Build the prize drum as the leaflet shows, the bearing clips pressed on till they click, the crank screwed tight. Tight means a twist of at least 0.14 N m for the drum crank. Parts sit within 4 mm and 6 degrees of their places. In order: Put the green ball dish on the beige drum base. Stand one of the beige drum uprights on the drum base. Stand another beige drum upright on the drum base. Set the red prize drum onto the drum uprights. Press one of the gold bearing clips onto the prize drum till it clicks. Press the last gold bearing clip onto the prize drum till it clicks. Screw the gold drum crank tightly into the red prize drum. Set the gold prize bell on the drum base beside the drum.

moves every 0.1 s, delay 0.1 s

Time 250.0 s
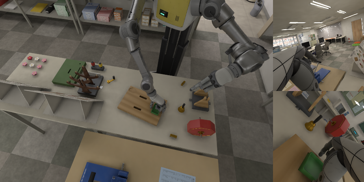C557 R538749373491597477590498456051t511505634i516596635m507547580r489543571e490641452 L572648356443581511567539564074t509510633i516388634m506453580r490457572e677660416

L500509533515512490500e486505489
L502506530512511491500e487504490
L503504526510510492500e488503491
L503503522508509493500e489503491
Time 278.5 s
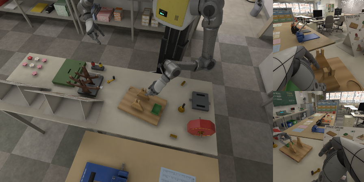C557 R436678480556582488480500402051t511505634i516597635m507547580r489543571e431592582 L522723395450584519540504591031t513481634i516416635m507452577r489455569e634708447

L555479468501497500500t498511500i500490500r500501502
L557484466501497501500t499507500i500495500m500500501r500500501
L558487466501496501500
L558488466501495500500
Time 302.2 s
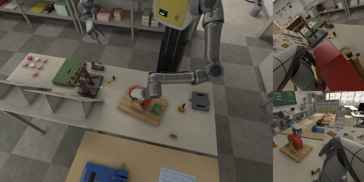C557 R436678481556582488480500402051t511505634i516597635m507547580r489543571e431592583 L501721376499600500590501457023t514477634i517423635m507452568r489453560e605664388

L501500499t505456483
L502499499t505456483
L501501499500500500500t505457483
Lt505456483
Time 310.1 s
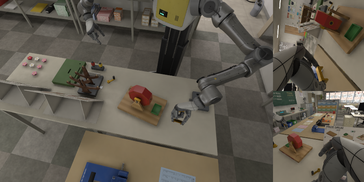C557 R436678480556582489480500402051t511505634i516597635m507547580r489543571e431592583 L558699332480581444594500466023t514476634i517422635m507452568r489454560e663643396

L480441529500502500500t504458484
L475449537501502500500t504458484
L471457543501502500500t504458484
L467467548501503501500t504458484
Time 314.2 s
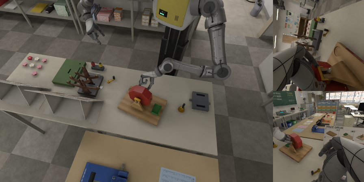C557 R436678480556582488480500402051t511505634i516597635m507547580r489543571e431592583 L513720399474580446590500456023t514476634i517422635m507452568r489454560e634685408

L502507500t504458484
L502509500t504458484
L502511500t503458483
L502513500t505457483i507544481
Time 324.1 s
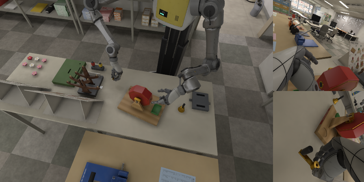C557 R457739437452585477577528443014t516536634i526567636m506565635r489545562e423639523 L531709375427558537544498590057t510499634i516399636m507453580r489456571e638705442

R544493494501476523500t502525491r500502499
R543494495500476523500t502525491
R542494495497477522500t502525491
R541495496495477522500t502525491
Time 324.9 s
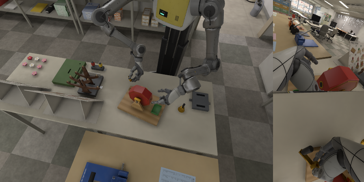C557 R492733429440540431563577490014t516536634i526567636m506565635r489547560e441642485 L532709375427558537544498590057t510499634i516399636m507453580r489456571e638706442

R541495495485477517500t502524491e517537501
R541495493484477516500t502524491e517538505
R537495486484478514500t502525491e516528501
R531496479485480511500t502525491e513519500
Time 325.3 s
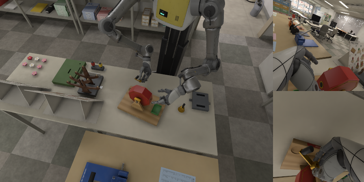C557 R510730425461510409543590491014t516536634i526567636m506565635r489547560e451656482 L532708375427558537544498590057t510499634i516399636m507453580r489456571e638705442

R516498474488484508500t502524491e505510503
R501499473490488505500t502524491
R496499483494492503500t501524491
Rt501524491
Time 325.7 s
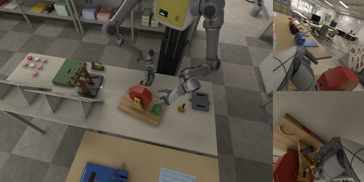C557 R519728414483488402534592483014t516536634i526567636m506565635r489547560e454661482 L532709375427558537544498590057t510499634i516399636m507453580r489456571e638705442

Rt501524491
Rt501524491
Rt501524491
Rt501524491
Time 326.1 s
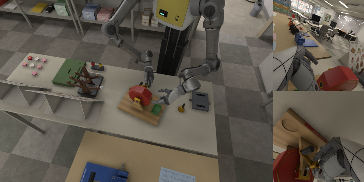C557 R519728412486487402534593483014t516536634i526567636m506565635r489547560e454660482 L532709375427558537544498590057t510499634i516399636m507453580r489456571e638705442

R498499501t501524491
R498499501t501524491
Rt501524491
Rt501524491
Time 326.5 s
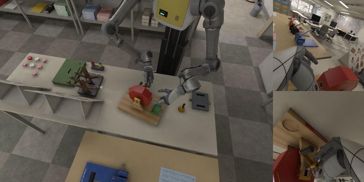C557 R518728412486487402534593483014t516536634i526567636m506565635r489547560e453660482 L532709375427558537544498590057t510499634i516399636m507453580r489456571e638705442

Rt501524491
Rt501524491
Rt501524491 L492504505499500500500t501497500i500503500
Rt501524491 L480512510t501495500i500505500
Rt501524491 L473517514499500500500
Rt501524491 L473517514t501495500i500505500
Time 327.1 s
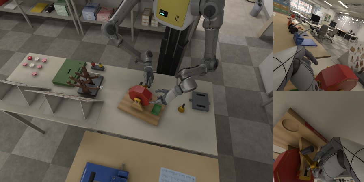C557 R518728412486487402534593483014t516536634i526567636m506565635r489547560e453660482 L526712377427558537544499590052t511496634i516402636m507453580r489456571e635707443

Rt501524491 L481513511499500501500t501495500i500505500
Rt501524491 L491505506t501495500i500505500
Rt501524491 L498501502t501495500i500505500
Rt501524491 Lt501496500i500505500
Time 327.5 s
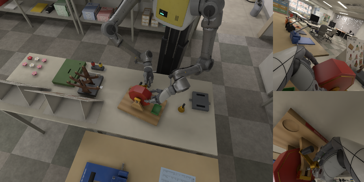C557 R518728412486487402534593483014t516536634i526567636m506565635r489547560e453660482 L520717381427557536545500589043t512490634i516408635m507453580r489456571e629709447

Rt501524491 L499500502t501496500i500505500
Rt501524491 Lt501497500i500505500
Rt501524491 Lt501497500i500505500
Rt501524491 Li500505500
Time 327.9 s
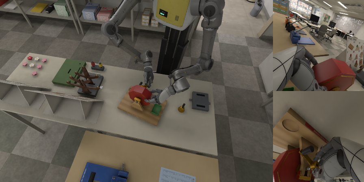C557 R518728412486487402534593483014t516536634i526567636m506565635r489547560e453660482 L519717381427557536545500590036t513486634i516414636m507453580r489456571e628709447

R500499501t501524491 Li500501500
Rt501524491 Lt500495500i501507499m500500499
Rt501524491i496484494 Lt500487499i501515498m500500497r500500497
R500498500t501524491 Lt501480497i502522496m500500496
R500497498501499500500t501524491 Lt501480497r500500497
R500496497t500524491 Lt501478496i502522495m500500497r500500497
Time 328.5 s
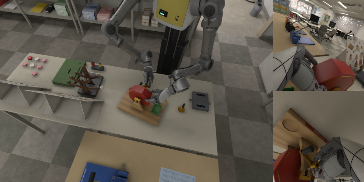C557 R518728412486487402534593483014t516536634i525567636m506565635r489547560e453660482 L519717381427557536545500590033t513484634i516418635m507453578r489456569e628709447

R499496497500499499500t500524491 Lt501478496m500500497r500500497
R498498497t500524491 Lt501478496m500500497r500500497
R498499496t500524491 Lt501478496m500500497r500499497
R498499496t500524491 Lt501478496m500500497r500499497
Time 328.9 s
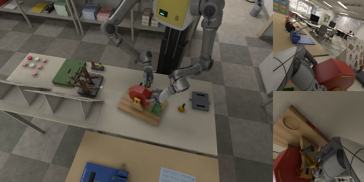C557 R518727410488487402535592484014t516536634i525567636m506565635r489547560e453658481 L519717381427557536545500590032t513484634i516418635m507453574r489456565e628709447

R498499496t500524491 Lt501478496m500500497r500499497
R497499496t500524491 Lt501478496m500500497
R497499496t500524491 Lt501478496m500499497r500499498
R498499496t499524491 Lt501478496
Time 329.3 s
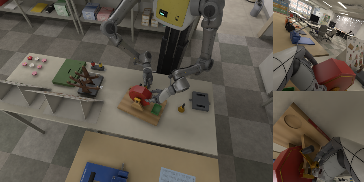C557 R517727408488487402535592484014t516536634i525567636m506565635r489547560e453657481 L519717381427557536545500590032t513484634i516418635m507453570r489455562e628709447

R499499498t499525491 Lt501478496r500498499
Rt499525490m500490495 Lt500479496i503523495m500499499
Rt499525490 Lt500479496
R500499499500500501500t499525490 Lt500479496
Rt499525491i499485495 Lt500479496
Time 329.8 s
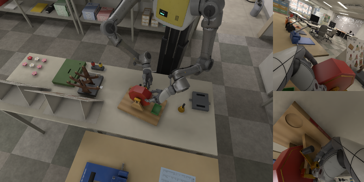C557 R516727407488488402535592484014t516535634i524566636m506564635r489547560e453657481 L519717381427557536544500590033t513483634i516417635m507452568r489453560e628709447

Rt499525491 Lt500479496
R499499500499500499500t499525491 Lt500479496
R500499500495500490500t499526491 Lt500479496
R500500499490500480500t499526491e494519520 Lt500479496
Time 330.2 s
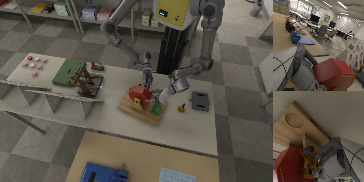C557 R516727407488487402535592484014t516535634i526566636m506564634r489547560e453657481 L519717381427557536544500590033t513483634i516417635m507451568r489453560e628709448

R499500500486500471500t499525491 Lt500479496
R500501500483499466500t499526491e501529524 Lt500480496
R500501500482499465500t499525491 Lt500480496
R501501500484499468500t499525491m500490496e513523509 Lt500480496
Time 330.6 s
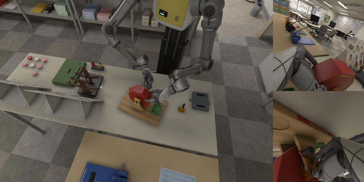C557 R516727407480475405567568468014t516535634i526566636m507564634r489547560e451667491 L519717381426557536544500590033t513483634i516417635m507451568r489453560e628709447

R501500500490499480500t499525491 Lt500480496
Rt499526491 Lt500480496
Rt499526491 Lt500480496
R500499500499500500500t499526491 Lt500480496
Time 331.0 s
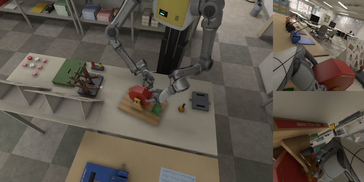C557 R516727407472468409583539461014t516534634i526566636m507564635r489547560e455674493 L519717381426557536544500590033t513483634i516417635m507451568r489453560e628709448

Rt499526490 Lt500480496
Rt499521493i497489496m499492497 Lt500480496
Rt499508498i499496499m500497499 Lt500480497
R499499499t500499500i501500500m500501500 Lt499480497
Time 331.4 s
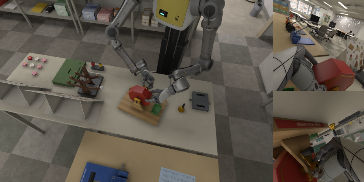C557 R516727407472468409583539461014t516534634i526566636m507564635r489547560e455674493 L519717381426557536544500590033t513483634i516417635m507451568r489453560e628709448

R499499500i501501500 Lt499480496
R500499501m500501500 Lt499480496
Rt500500499i499501500m500501500 Lt499479496
R500499502t500498500i500503500m500503500 Lt499479496
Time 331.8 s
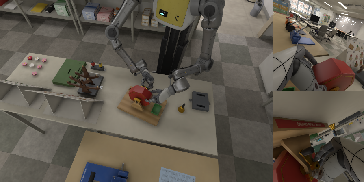C557 R516727407472468409583539461018t515532635i527567636m507566635r489547560e455674493 L519717381426557536544500590033t513483634i516417635m507451568r489453560e628709448

R501500503t499495500i499507500m500507500r500499503 Lt499479496
R501500504t499491500i500509500m500510500r500498506 Lt499479496
R504501513505499498500t498491500i499510500m500511500r500497507 Lt499479496
R507502524512498496500r500498507 Lt499479496
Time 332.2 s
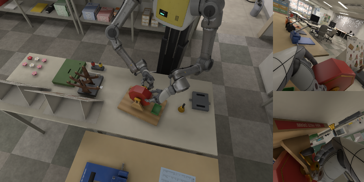C557 R516727407472468410583539461029t515527634i526574636m507572635r489546563e455674494 L519717381427557536544500590033t513483634i516417635m507451568r489453560e628709448

R501505532518497495500i500503500r500499505 Lt499479496
R493508534523496494500e472475511 Lt499479496
R485510528521496495500e473471507 Lt499479496
R481509519516497496500r500500501 Lt499479496
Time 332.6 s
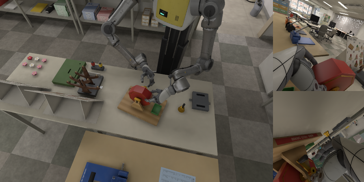C557 R517731419475494403588541474042t514521634i526580636m507580635r489544570e446669499 L519717381427557536544500590033t513484634i516417635m507451568r489453560e628709448

R486506510509498497500 Lt499479496
R494502504504499499500 Lt499479496
Lt499479496
Rt500501500 Lt499479496
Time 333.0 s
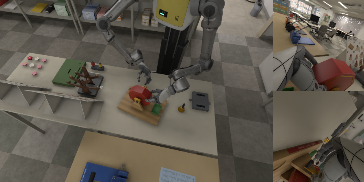C557 R511734424478510403590540484042t514521634i526580636m507580635r489544571e441662501 L519717381427557536544500590033t513484634i516417635m507451568r489453560e628709447

Lt499479496
Lt499479496
R501499501 Lt499479496
Lt499479496
Lt498479496
Lt498479496
Lt498479496
Lt498479496
Rt500502500i500503500 Lt498479496
Rt502514500i501520499m500511503r500499505 Lt498479496
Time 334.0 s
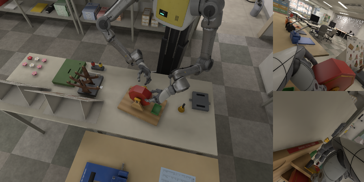C557 R512734424478510403590541484041t514522634i526580636m507580635r489544571e440662501 L519717381427557536544500590033t513484634i516417635m507451568r489453560e628709447

Rt508543494i502547491m499535503r499506532 Lt498479496
Rt513566479i502558480m498569488r495548557 Lt498479496
Rt514568467i501549475m498569476r490596540 Lt498479496
Rt509542474m498547474r489601505 Lt498479496
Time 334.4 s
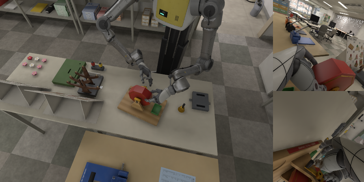C557 R512734424478510403590541484044t523572625i528633624m506632634r483564621e441662501 L519717381427557536544500590033t513484634i516417635m507451568r489453560e628709447

Rt504517486m499519484r499568478 Lt498479496
Rt501505495m499501499r500521486 Lt498479496
Rt499496500i494481515m499478516r502497503 Lt498479496
Rt497482498i490446528m499428521r503456520 Lt498479496
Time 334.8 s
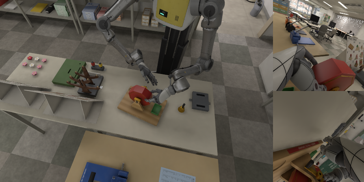C557 R512734424478510403590541484038t530601605i528649611m505661615r479651611e441662501 L519717381427557536544500590033t513484634i516417635m507451568r489453560e628709447

Rt495462491i492415524m501396487r507409503 Lt498479496
Rt494452483i497422509m503414455r509405463 Lt498479496
Rt496467484i500455499m502456448r507440444 Lt498479496
Rr503481459 Lt498479496
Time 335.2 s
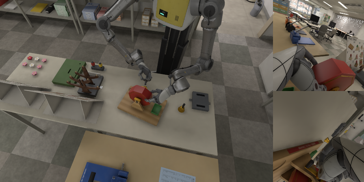C557 R512734424478510403590541484000t523558597i518568638m506552599r488550601e440662501 L519717381427557536544500590033t513484634i516417635m507451568r489453560e628709447

Rt500496496m501498490 Lt497479496
Rt500498496i500495499r500499494 Lt497479496
R498498497 Lt497479496
R491494488t500498498 Lt497479496
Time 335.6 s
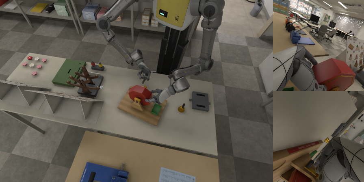C557 R512734424478510403590541484000t523549588i518554635m507547581r489543573e440662501 L519717381427557536544500590033t513484634i516417635m507451568r489453560e628709447

R489496481500499500500t500499499 Lt497479496
R495504479e506496487 Lt497479496
R506512480e514506484 Lt497479496
R519517482e521516483 Lt497479496
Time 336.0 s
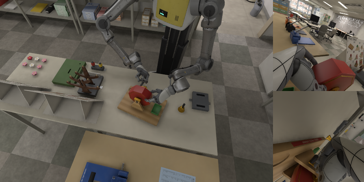C557 R508735416479510403590541484000t523548587i519552634m507547581r489543572e441659498 L519717381427557536544500590033t513484634i516417635m507451568r489453560e628709447

R532512483e525519482 Lt497479496
R541499481i500498500e527515480 Lt497479496
R541483482e522504478 Lt497479496
R534467486e511491480 Lt497479496
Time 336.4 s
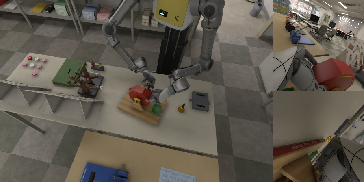C557 R522738407479510403590541484000t523548587i519550634m507547581r489543572e451666490 L519717381427557536544500590033t513484634i516417635m507451568r489453560e628709447

R520455493i500502501e498479484 Lt497479496
R502450502e485470492 Lt497479496
R484453510i499503501e474466504 Lt497479496
R468464517i499503501e468468517 L499499502t497479496
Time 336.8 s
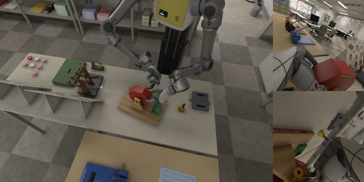C557 R528720405479511403590541485000t523548587i519551634m507547581r489543572e451658484 L519717381427557536545500590033t513484634i516417635m507451568r489453560e628709447

R458481521e467477528 Lt497479496
R454501522e471490535 Lt497479496
R459521520e481504533 Lt497479496
R470538514i500499500e494517524 Lt497479496
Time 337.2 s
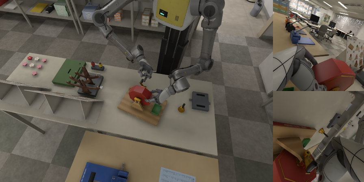C557 R511715413479510403590541485000t523548587i518554635m507547581r489543572e437648494 L519717381427557536544500590033t513484634i516417635m507451568r489453560e628709448

R487547507i500498500e507528511 Lt497479496
R505549498e519534497 Lt497479496
R522542490e528535487 Lt496479496
R537528484e533531481 Lt496479496
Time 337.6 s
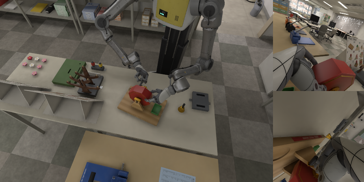C557 R508734414479509403590540484000t523548587i519551634m507547581r489543572e439659500 L519717381427558536544500590033t513484634i516417635m507451568r489453560e628709447

R544510481e532522478 Lt496479496
R544489481e525510477 Lt496479496
R537471484e515496478 Lt496479496
R525457491i500503501e502483481 Lt496479496
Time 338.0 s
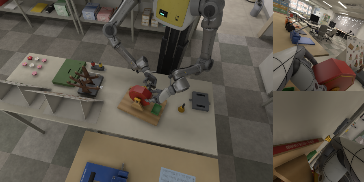C557 R525736406478510403590541484000t523548587i519550634m507547581r489543572e452668491 L519717381427557536545500590033t513484634i516417635m507451568r489453560e628709447

R508451499e489472488 Lt496479496
R489451507i499503501e477466499 Lt496479496
R473460514i499503501e470467512 Lt496479496
R461475520e466474526 Lt496479496
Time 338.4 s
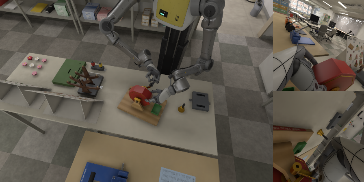C557 R526716406479511403590541485000t523548587i518552635m507547581r489543572e448658487 L519717381427557536545500589033t513484634i516417635m507451568r489453560e628709447

R456495522e470486534 Lt496479496
R457515521e478500536 Lt496479496
R466532516i500499500e489512529 Lt496479496
R481545509e503524516 Lt496479496
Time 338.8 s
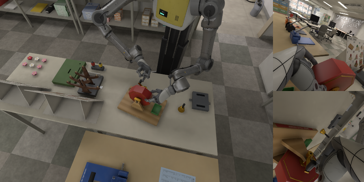C557 R508717415479510403590541484000t523548587i518554635m507547581r489543572e436651499 L519717381427557536544500590033t513484634i516417635m507451568r489453560e628709448

R499549501i500498499e516532502 Lt496479496
R517545492e526535490 Lt496479496
R532533486i500498500e531532482 Lt496479496
R543516481i500502501e533525478 Lt496479496
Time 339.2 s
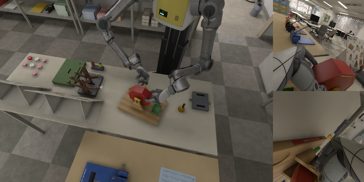C557 R510737413479509403590540484000t523548587i519551634m507547581r489543572e441663502 L519717381427558536544500590033t513484634i516417635m507451568r489453560e628709447

R545496481i500501501e528514477 Lt496479496
R540477483i500501500e518501477 Lt496479496
R529461488e506488480 Lt496479496
R513451496e493476485 Lt496479496
